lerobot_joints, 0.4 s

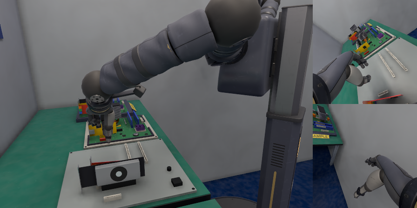R joints 3 127 1 122 101 -44 39, 460 -353 293, 0 0 -100, 100 0 0, 96, tips 15 -12 123, 21 106 124, 4 106 125, -13 107 122, -28 104 102. L joints 65 120 -91 107 145 -46 -82, 299 522 108, 11 -7 -99, -78 61 -13, 30, tips 14 -24 124, 24 -69 125, 6 -69 125, -10 -41 66, -22 -39 59. Torso joints 664. Base. Camera -202 921 388, 59 -76 -29, -80 -60 -3
{"right_j1.pos": 3.4, "right_j2.pos": 126.7, "right_j3.pos": 1.1, "right_j4.pos": 122.0, "right_j5.pos": 101.4, "right_j6.pos": -43.9, "right_j7.pos": 38.9, "right_grip.pos": 100, "right_thumb_x.pos": 14.9, "right_thumb_y.pos": -12.0, "right_thumb_z.pos": 123.1, "right_index_x.pos": 21.1, "right_index_y.pos": 105.7, "right_index_z.pos": 124.2, "right_middle_x.pos": 3.9, "right_middle_y.pos": 106.3, "right_middle_z.pos": 125.3, "right_ring_x.pos": -12.6, "right_ring_y.pos": 106.7, "right_ring_z.pos": 121.6, "right_little_x.pos": -28.2, "right_little_y.pos": 104.4, "right_little_z.pos": 102.2, "left_j1.pos": 65.3, "left_j2.pos": 119.7, "left_j3.pos": -91.0, "left_j4.pos": 106.7, "left_j5.pos": 145.5, "left_j6.pos": -45.8, "left_j7.pos": -82.3, "left_grip.pos": 31, "left_thumb_x.pos": 14.5, "left_thumb_y.pos": -24.3, "left_thumb_z.pos": 124.4, "left_index_x.pos": 23.9, "left_index_y.pos": -68.9, "left_index_z.pos": 125.3, "left_middle_x.pos": 6.0, "left_middle_y.pos": -69.1, "left_middle_z.pos": 125.5, "left_ring_x.pos": -9.9, "left_ring_y.pos": -40.5, "left_ring_z.pos": 65.6, "left_little_x.pos": -21.5, "left_little_y.pos": -38.9, "left_little_z.pos": 59.3, "t1.pos": 664.3, "forward.pos": 0.0, "left.pos": 0.0, "turn_left.pos": 0.0}

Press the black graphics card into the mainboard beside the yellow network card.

{"right_j1.pos": 3.4, "right_j2.pos": 126.7, "right_j3.pos": 1.3, "right_j4.pos": 121.9, "right_j5.pos": 101.5, "right_j6.pos": -43.9, "right_j7.pos": 38.8, "right_grip.pos": 100, "right_thumb_x.pos": 14.9, "right_thumb_y.pos": -12.0, "right_thumb_z.pos": 123.1, "right_index_x.pos": 21.1, "right_index_y.pos": 105.6, "right_index_z.pos": 124.3, "right_middle_x.pos": 3.9, "right_middle_y.pos": 106.3, "right_middle_z.pos": 125.3, "right_ring_x.pos": -12.6, "right_ring_y.pos": 106.7, "right_ring_z.pos": 121.6, "right_little_x.pos": -28.2, "right_little_y.pos": 104.3, "right_little_z.pos": 102.2, "left_j1.pos": 75.7, "left_j2.pos": 127.5, "left_j3.pos": -98.4, "left_j4.pos": 98.0, "left_j5.pos": 145.1, "left_j6.pos": -60.8, "left_j7.pos": -90.8, "left_grip.pos": 31, "left_thumb_x.pos": 14.6, "left_thumb_y.pos": -24.3, "left_thumb_z.pos": 124.4, "left_index_x.pos": 24.1, "left_index_y.pos": -69.0, "left_index_z.pos": 125.5, "left_middle_x.pos": 6.3, "left_middle_y.pos": -68.9, "left_middle_z.pos": 125.7, "left_ring_x.pos": -9.9, "left_ring_y.pos": -40.6, "left_ring_z.pos": 65.4, "left_little_x.pos": -21.3, "left_little_y.pos": -38.9, "left_little_z.pos": 59.0, "t1.pos": 663.4, "forward.pos": 0.0, "left.pos": 0.0, "turn_left.pos": 0.0}
